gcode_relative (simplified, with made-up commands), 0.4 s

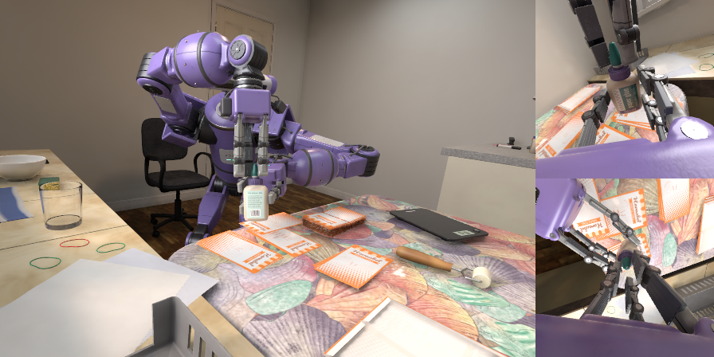R 727 146 175, 19 10 -98, 93 30 21, 15. L 722 168 108, 99 -15 -8, -15 -98 -13, 54. Camera 1379 203 307, -97 -2 -23, -4 100 8

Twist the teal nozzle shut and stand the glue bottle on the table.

T1 G91 G1 X-4.7 Y-0.3 Z-0.9 A3.3 B2.3 C-18.0 S0.1
T2 G91 G1 X0.0 Y0.0 Z0.0 A0.0 B0.0 C0.0 S48.0
